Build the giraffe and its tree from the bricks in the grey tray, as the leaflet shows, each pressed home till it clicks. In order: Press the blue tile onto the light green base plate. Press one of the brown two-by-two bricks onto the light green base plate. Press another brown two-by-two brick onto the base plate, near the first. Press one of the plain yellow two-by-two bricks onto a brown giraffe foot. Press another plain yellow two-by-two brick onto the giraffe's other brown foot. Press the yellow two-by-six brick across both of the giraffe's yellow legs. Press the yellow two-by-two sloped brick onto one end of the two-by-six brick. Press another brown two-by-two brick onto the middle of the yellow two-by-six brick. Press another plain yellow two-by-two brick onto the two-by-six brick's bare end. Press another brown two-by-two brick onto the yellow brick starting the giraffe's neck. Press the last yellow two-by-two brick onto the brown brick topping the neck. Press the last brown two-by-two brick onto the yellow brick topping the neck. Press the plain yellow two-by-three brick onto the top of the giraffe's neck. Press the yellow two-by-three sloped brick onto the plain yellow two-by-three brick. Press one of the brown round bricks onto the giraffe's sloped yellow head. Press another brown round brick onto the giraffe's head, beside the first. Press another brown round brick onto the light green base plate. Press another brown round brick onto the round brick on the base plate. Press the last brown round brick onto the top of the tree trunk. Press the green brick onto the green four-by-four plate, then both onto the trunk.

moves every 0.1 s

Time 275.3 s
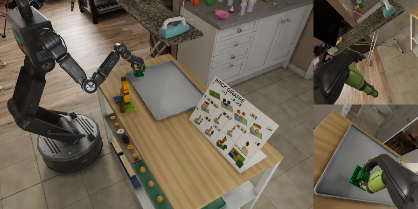C544 R472746595501600500597499524025t515527624i524567625m507568625r490543556l478542551e400737543 L358687709499600500423499436096t515512623i521394624m504394625r487393622l472396602e278678715

R517468450500498500500
R518476445500498500500t505530488
R516481442500497500500
R513486441501497500500
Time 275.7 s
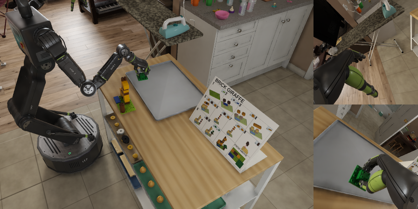C544 R478737574501600500596499527025t515527624i524567625m507568625r490543556l478542551e403731529 L358687709499600500423499436096t515512623i521394624m504394625r487393622l472396602e278678715

R510490439500497500500
R507495438500497500500
R504499438500497500500
R498502438500497500500
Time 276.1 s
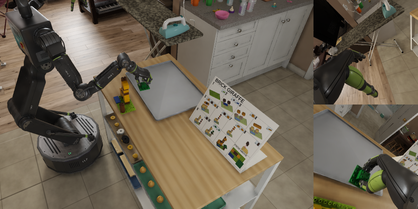C544 R482736544501600501595498532025t516527624i524567625m507568625r490543556l478542551e399727515 L358687709499600500423499436096t515512623i521394624m504394625r487393622l472396602e278678715

R490502440500497500500
R474500448499497500500
R460497458499497500500
R448495473500497500500
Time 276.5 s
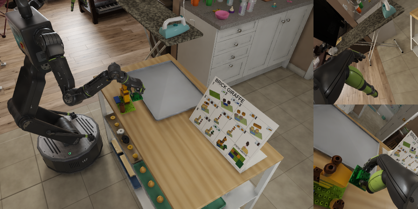C544 R469735522502600501593498537025t516527624i524567625m507568625r490543556l478542551e387728507 L358687708499600500423499436096t515512623i521394624m504394625r487393622l472396602e278678715

R443496486
R451507494500498501500
R465517498
R481520500t503530489
